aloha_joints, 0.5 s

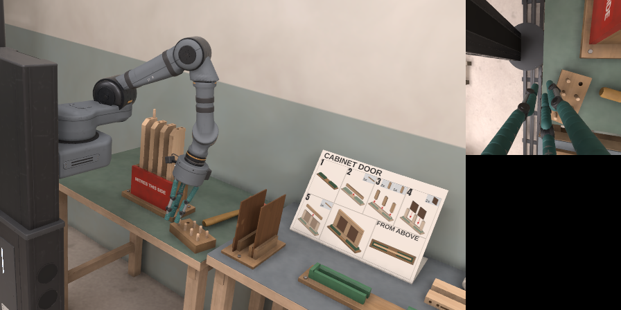R joints -2 70 49 124 -22 24 -13, 278 -222 812, -18 18 -97, 71 70 0, 22. Torso joints 788. Base. Camera -655 -1073 1503, 77 54 -34, 60 -79 12
[-0.033, 1.222, 0.860, 2.165, -0.378, 0.423, -0.234, 0.17, 0.788, 0.000, 0.000, 0.000]

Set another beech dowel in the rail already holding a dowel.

[-0.277, 1.411, 0.865, 2.140, -0.234, 0.301, -0.279, 0.17, 0.784, 0.000, 0.000, 0.000]
